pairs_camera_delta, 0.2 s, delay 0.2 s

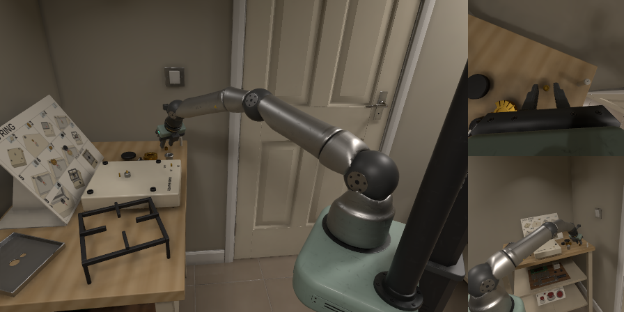R -292 -51 1304, -36 54 76, 79 -25 56, 30. Base. Camera 582, 4 -89 -45

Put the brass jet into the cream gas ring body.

position x=-2 y=+9 z=+9 rotation rx=+0.1 ry=+0.0 rz=+0.0
